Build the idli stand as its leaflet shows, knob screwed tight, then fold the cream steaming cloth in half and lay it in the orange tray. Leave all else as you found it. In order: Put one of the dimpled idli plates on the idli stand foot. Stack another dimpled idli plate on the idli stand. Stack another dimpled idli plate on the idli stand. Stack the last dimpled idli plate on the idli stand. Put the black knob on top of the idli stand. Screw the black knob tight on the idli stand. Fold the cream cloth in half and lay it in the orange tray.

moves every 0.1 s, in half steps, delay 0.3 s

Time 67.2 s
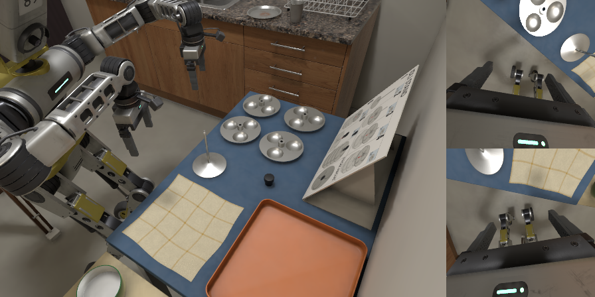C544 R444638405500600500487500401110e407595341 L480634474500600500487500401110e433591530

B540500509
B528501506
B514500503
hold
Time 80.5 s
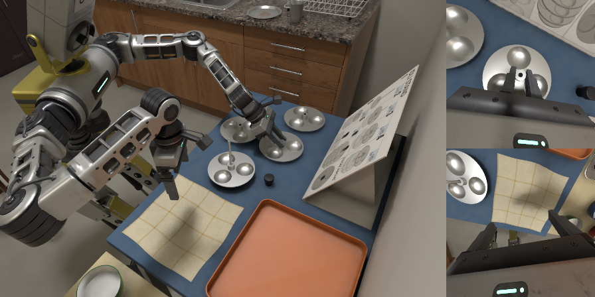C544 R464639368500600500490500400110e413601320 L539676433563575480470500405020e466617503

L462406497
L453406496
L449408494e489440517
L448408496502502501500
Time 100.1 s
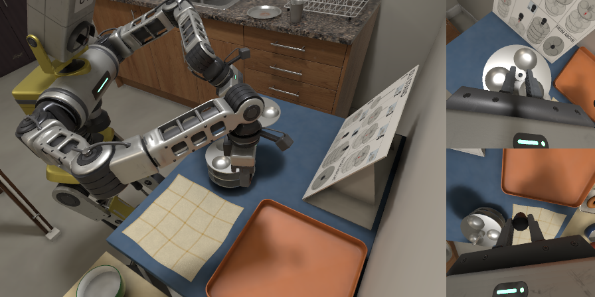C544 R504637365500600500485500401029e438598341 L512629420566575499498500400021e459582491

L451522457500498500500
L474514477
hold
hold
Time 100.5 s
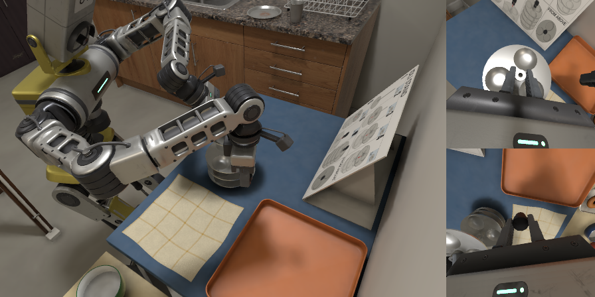C544 R504637364500600500485500401029e438598341 L497634408566575501502501400021e457582478

hold
hold
L498508499
L498516499
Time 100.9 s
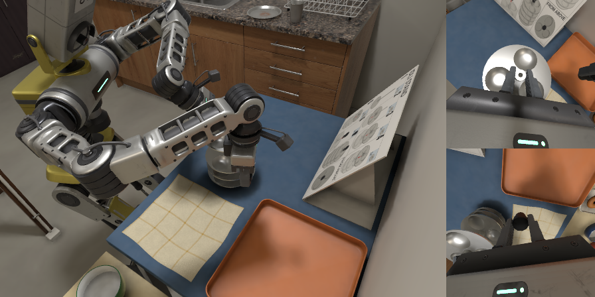C544 R504637365500600500485500401029e438598341 L497634407566575501501500400021e456582477

L498518499
L500514500
L500508500
hold
hold
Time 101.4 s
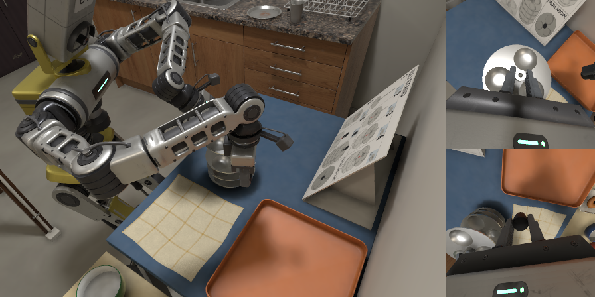C544 R504637365500600500485500401029e438598341 L496638407566575501501500400021e457584477

hold
L499522502
L499544502
L500546500
L500534500
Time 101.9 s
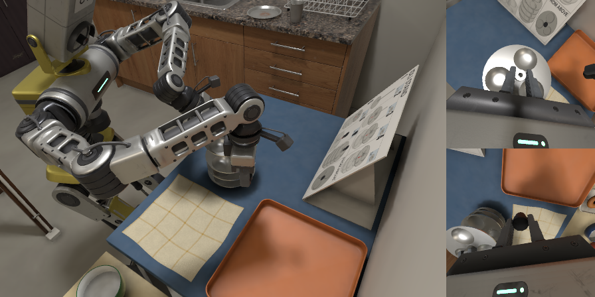C544 R504637365500600500485500401029e438598341 L496639407566575501501500400021e457584477

L500518500
L500508500500498500523
hold
L500500500500500500500
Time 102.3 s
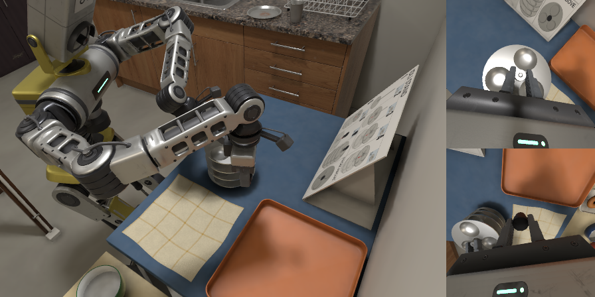C544 R504637365500600500485500401029e438598341 L496647407566575501501501400021e458588476

hold
hold
hold
R493500529500490500500 L473484502
R486500560500482500500 L445470505500502500504
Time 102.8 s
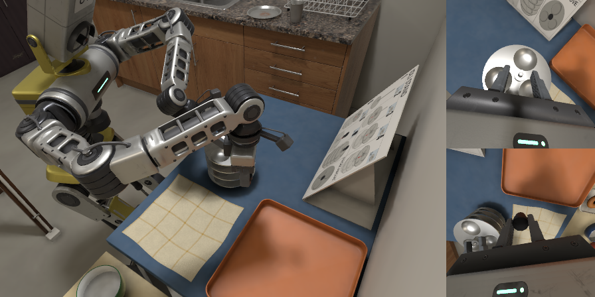C544 R504637365500600500485500401029e438598341 L496648407566575502502500400044e458588475

R482498581500476500500 L423468513500504500500
R480498587500474500500 L416476520500504500500
R478498590500472500500e518488528 L414486528500506500500
R478498590502472501500 L415494534500508500500
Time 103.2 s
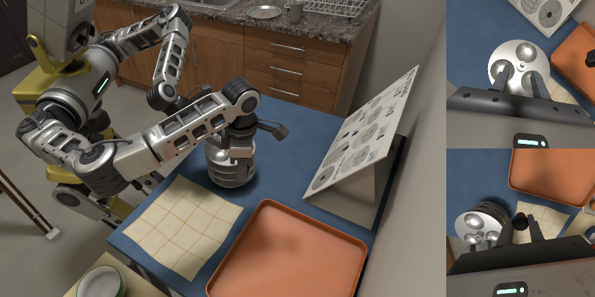C544 R501637378500600500499500400029e440598343 L484642408566575500500500400048e457583477

R480498591502472501500 L430500532502508501500
R480500587500472500500 L448502522
R483500572500478500500 L474502512
R487500554502484501500 L491500504500502500500
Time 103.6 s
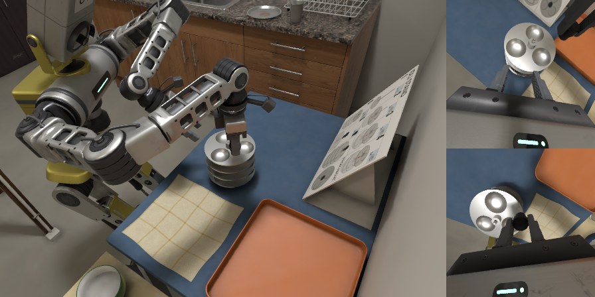C544 R497637397500600499520500402029e444596349 L468641415566575497494501400048e455578481

R493500529502490501500
L500500500
hold
hold
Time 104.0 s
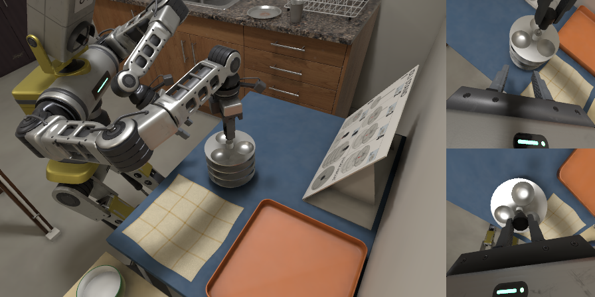C544 R495637407500600500530500405029e447596355 L465641416566575496493501400048e455578481

hold
R501510498
R499518497
R498520499
R500514500
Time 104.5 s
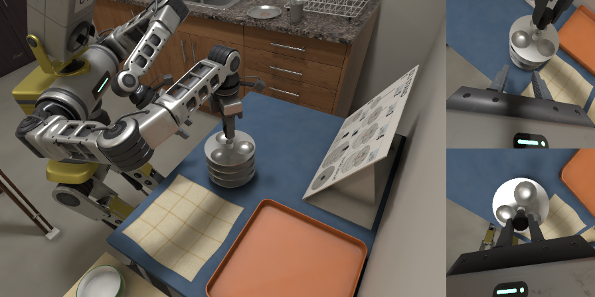C544 R495637407500600500530500405029e447596355 L465641416566575496493501400048e455578481

R500510500
R500504500
hold
hold
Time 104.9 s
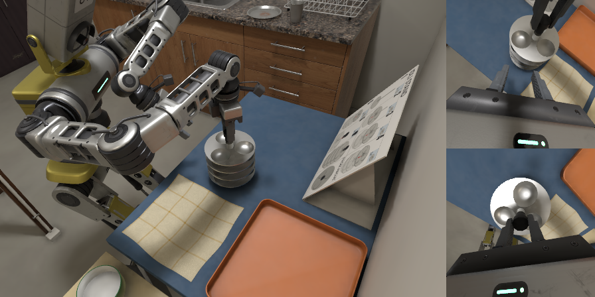C544 R494641407500600500530500405030e447598354 L465641416566575496493501400048e455578481

R500502500501550498500
R500504500499600497500
R500504500500620500500
R503506499502620501500e497488501
